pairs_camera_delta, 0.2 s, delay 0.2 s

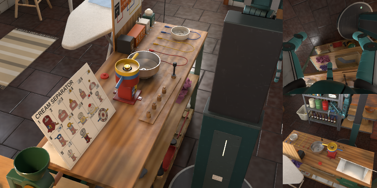R 682 -121 1863, -1 76 65, -91 26 -32, 134, tips 0 -76 152, 65 38 152, -65 38 152. Base. Camera 1290, 1 -76 -65

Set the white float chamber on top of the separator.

position x=+0 y=+0 z=+0 grip=+1 index index_x=+0 index_y=+0 index_z=+0 middle middle_x=+0 middle_y=+0 middle_z=+0 | base forward=+36 left=+0 turn_left=+0.1
